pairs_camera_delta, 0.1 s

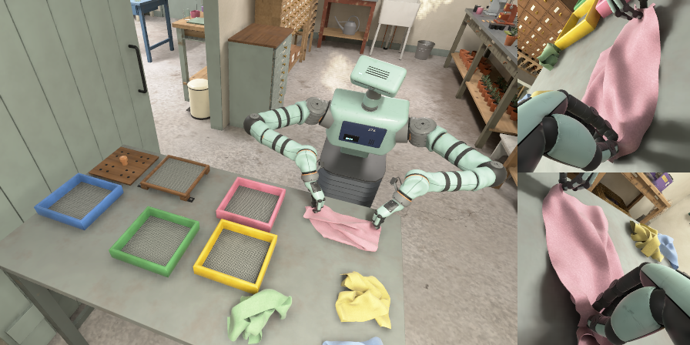R 217 136 1160, -4 78 63, 39 59 -71, 1, tips 13 34 103, 18 47 105, 3 47 104. L 438 190 1108, -4 77 64, 87 -28 40, 0, tips 13 -37 102, 18 -47 105, 3 -45 104. Base. Camera 858, 4 -77 -63

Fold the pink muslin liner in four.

R: position x=+0 y=+0 z=+0 grip=+25 thumb thumb_x=+0 thumb_y=-18 thumb_z=+2 index index_x=+0 index_y=+16 index_z=+1 middle middle_x=+0 middle_y=+13 middle_z=+1 | L: thumb thumb_x=+1 thumb_y=-7 thumb_z=-3 index index_x=+0 index_y=+7 index_z=-3 middle middle_x=+0 middle_y=+0 middle_z=+0 | base forward=+0 left=+0 turn_left=+0.0
